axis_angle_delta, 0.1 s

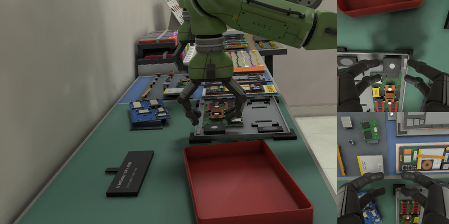R 482 -162 75, 0 -1 -100, -100 2 0, 32, tips 18 -24 131, 18 24 131, -18 24 131, -18 -24 131. L 436 178 39, 1 0 -100, 100 -1 1, 55, tips 18 37 138, 18 -33 133, -18 -33 133, -18 33 133. Base. Camera 419 1044 324, 12 -95 -29, -99 -10 -8

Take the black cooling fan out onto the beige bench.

right position: 0.0 0.0 0.0; gripper: 3.2; thumb: 0.0 0.0 0.0; index: 0.0 0.0 0.0; middle: 0.0 0.0 0.0; ring: 0.0 0.0 0.0
left position: -0.2 -0.3 -0.3; rotation: -0.67 0.74 -0.09 0.4; gripper: 5.1; thumb: 0.0 -0.3 -0.5; index: 0.0 0.0 -0.1; middle: 0.0 0.0 -0.1; ring: 0.0 0.0 -0.1
base: 0.0 0.0 0.0
